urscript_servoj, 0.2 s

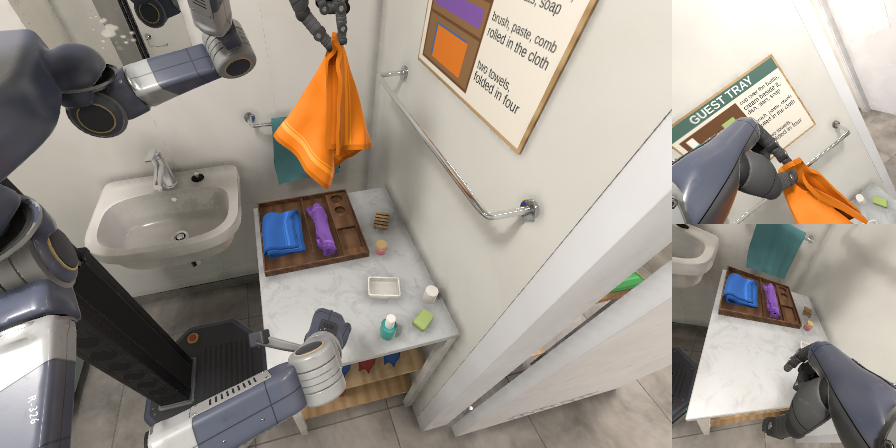R joints 72 69 -96 86 105 -64 -51, 445 -258 184, -15 9 -99, 49 87 1, 47, tips 15 4 125, 15 89 125, 7 43 74, -10 40 66, -22 39 59. L joints 5 108 -40 76 46 -99 42, 549 -17 686, 37 -19 -91, -89 19 -40, 0, tips 17 -34 125, 17 -52 126, 7 -45 63, -10 -43 56, -22 -42 51. Torso joints 700. Base. Camera 429 -530 850, 15 66 -74, 97 -23 -1
servoj([1.2548, 1.2115, -1.6778, 1.4999, 1.8327, -1.1198, -0.8976]) # right
rq_move(131) # right
set_thumb([0.015, 0.004, 0.125]) # right
set_index([0.015, 0.089, 0.125]) # right
set_middle([0.007, 0.043, 0.074]) # right
set_ring([-0.010, 0.040, 0.066]) # right
set_little([-0.022, 0.039, 0.059]) # right
servoj([0.0952, 1.8775, -0.6995, 1.3196, 0.8079, -1.7230, 0.7246]) # left
rq_move(255) # left
set_thumb([0.017, -0.034, 0.125]) # left
set_index([0.017, -0.052, 0.126]) # left
set_middle([0.007, -0.045, 0.063]) # left
set_ring([-0.010, -0.043, 0.056]) # left
set_little([-0.022, -0.042, 0.051]) # left
set_torso([0.700])
set_base([0.000, 0.000, 0.0000])

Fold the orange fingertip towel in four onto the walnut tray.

servoj([1.2219, 1.2151, -1.6632, 1.4733, 1.8490, -1.1425, -0.9084]) # right
rq_move(132) # right
set_thumb([0.015, 0.005, 0.125]) # right
set_little([-0.021, 0.039, 0.059]) # right
servoj([0.1121, 1.8501, -0.6619, 1.3716, 0.8735, -1.7530, 0.6660]) # left
set_thumb([0.016, -0.047, 0.120]) # left
set_index([0.019, -0.042, 0.121]) # left
set_little([-0.021, -0.041, 0.052]) # left
set_base([0.000, 0.000, -0.0001])
